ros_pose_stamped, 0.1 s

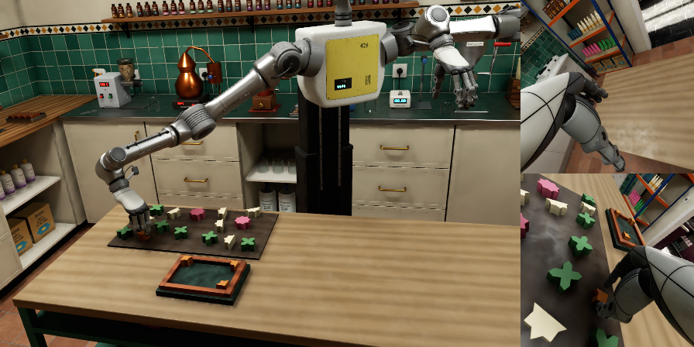R 218 -842 886, 0 1 -100, 91 42 0, 16, tips 15 28 134, 16 74 135, 7 47 80, -11 43 71. L 565 46 1263, 0 0 -100, -100 0 0, 104, tips 9 10 133, 25 -112 135, 6 -113 135, -11 -113 131. Base. Camera 1588 -875 1631, -87 29 -40, 34 94 -7
right_pose: {position: {x: 0.2178, y: -0.8420, z: 0.8862}, orientation: {x: -0.536, y: -0.844, z: -0.003, w: 0.001}}
right_gripper: {position: 0.0161}
right_thumb: {thumb_x: 0.0149, thumb_y: 0.0281, thumb_z: 0.1341}
right_index: {index_x: 0.0163, index_y: 0.0738, index_z: 0.1355}
right_middle: {middle_x: 0.0067, middle_y: 0.0469, middle_z: 0.0798}
right_ring: {ring_x: -0.0108, ring_y: 0.0434, ring_z: 0.0715}
left_pose: {position: {x: 0.5646, y: 0.0460, z: 1.2626}, orientation: {x: 0.707, y: -0.707, z: -0.001, w: 0.000}}
left_gripper: {position: 0.1037}
left_thumb: {thumb_x: 0.0088, thumb_y: 0.0099, thumb_z: 0.1331}
left_index: {index_x: 0.0249, index_y: -0.1124, index_z: 0.1349}
left_middle: {middle_x: 0.0065, middle_y: -0.1126, middle_z: 0.1353}
left_ring: {ring_x: -0.0113, ring_y: -0.1132, ring_z: 0.1313}
base: {forward: 0.0000, left: 0.0000, turn_left: 0.000}

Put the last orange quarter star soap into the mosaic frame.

right_pose: {position: {x: 0.2175, y: -0.8419, z: 0.8753}, orientation: {x: -0.536, y: -0.844, z: -0.002, w: 0.001}}
right_gripper: {position: 0.0158}
right_thumb: {thumb_x: 0.0143, thumb_y: 0.0277, thumb_z: 0.1340}
right_index: {index_x: 0.0161, index_y: 0.0733, index_z: 0.1354}
right_middle: {middle_x: 0.0064, middle_y: 0.0475, middle_z: 0.0795}
right_ring: {ring_x: -0.0108, ring_y: 0.0431, ring_z: 0.0708}
left_pose: {position: {x: 0.5645, y: 0.0460, z: 1.2627}, orientation: {x: 0.707, y: -0.707, z: -0.001, w: 0.000}}
